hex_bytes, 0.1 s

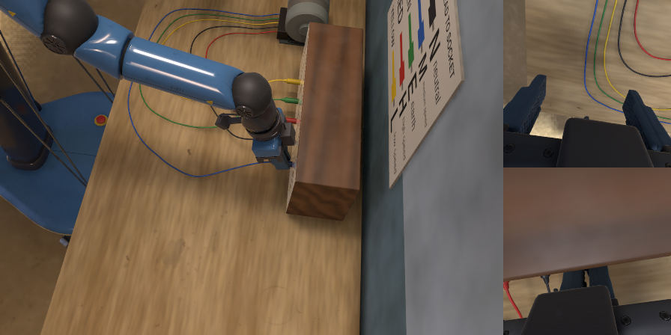R 113 907 511, 35 94 -4, -12 0 -99, 10. L -71 833 985, 0 100 0, -11 0 -99, 94. Camera 966, 5 88 48, 100 -5 0

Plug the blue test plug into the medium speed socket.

7C67F57ED8057EC7FEFFB8017FA800800800800000
